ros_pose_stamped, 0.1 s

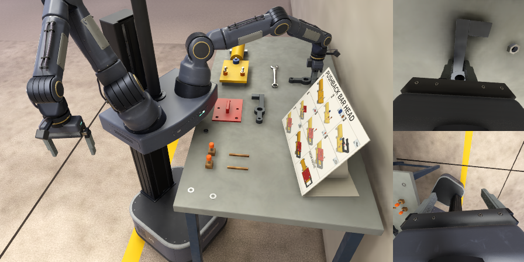R 98 -450 1075, 0 0 -100, -76 -65 0, 110. L 376 716 835, 0 0 -100, 51 -86 0, 27. Base. Camera 855 -690 1712, -52 55 -65, 76 65 -7
right_pose: {position: {x: 0.0981, y: -0.4497, z: 1.0748}, orientation: {x: 0.907, y: -0.420, z: 0.000, w: 0.001}}
right_gripper: {position: 0.1100}
left_pose: {position: {x: 0.3759, y: 0.7157, z: 0.8355}, orientation: {x: 0.964, y: 0.266, z: 0.000, w: 0.001}}
left_gripper: {position: 0.0271}
base: {forward: 0.0000, left: 0.0000, turn_left: 0.000}

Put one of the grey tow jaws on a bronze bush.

right_pose: {position: {x: 0.0982, y: -0.4497, z: 1.0748}, orientation: {x: 0.907, y: -0.420, z: 0.000, w: 0.000}}
left_pose: {position: {x: 0.3762, y: 0.7156, z: 0.8357}, orientation: {x: 0.964, y: 0.266, z: 0.000, w: 0.001}}
left_gripper: {position: 0.0000}
